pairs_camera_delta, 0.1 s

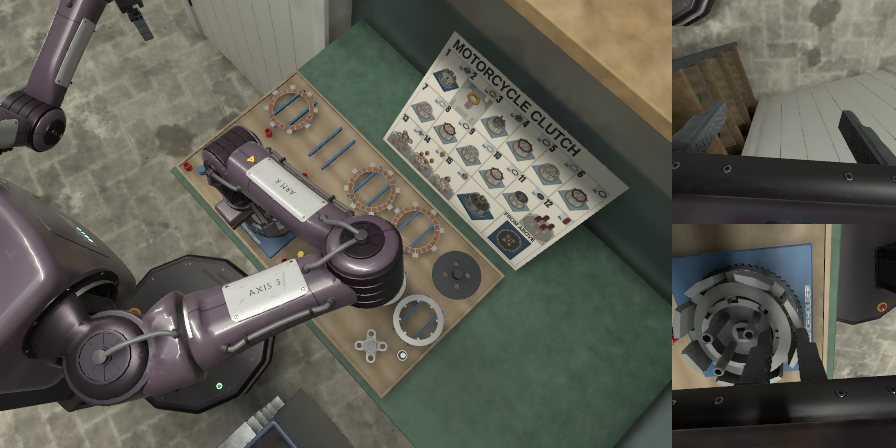R -170 -21 1016, -1 26 97, -74 65 -18, 22. L -438 -468 1082, -1 25 97, -39 -89 23, 110. Base. Camera 1056, 1 -26 -97

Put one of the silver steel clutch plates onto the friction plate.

R: position x=+0 y=-4 z=-13 | base forward=+0 left=+0 turn_left=+0.0
